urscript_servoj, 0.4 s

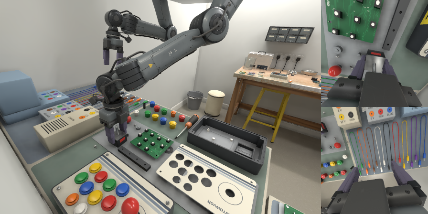R joints -31 -6 8 136 8 -95 -19, 275 -290 223, 17 0 -99, 0 -100 0, 94. L joints 33 -8 -38 37 -33 -64 161, 489 -10 32, 0 0 -100, 100 8 0, 50. Torso joints 652. Base. Camera 750 375 400, -71 -51 -48, -60 80 4
servoj([-0.5452, -0.1123, 0.1466, 2.3822, 0.1426, -1.6616, -0.3283]) # right
rq_move(0) # right
servoj([0.5690, -0.1443, -0.6622, 0.6483, -0.5690, -1.1225, 2.8098]) # left
rq_move(121) # left
set_torso([0.652])
set_base([0.000, 0.000, 0.0000])

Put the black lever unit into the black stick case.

servoj([-0.5473, -0.1116, 0.1441, 2.3820, 0.1422, -1.6599, -0.3255]) # right
servoj([0.5113, -0.0422, -0.6094, 0.9280, -0.9457, -1.2556, 2.9581]) # left
rq_move(148) # left
set_base([0.000, 0.000, 0.0002])
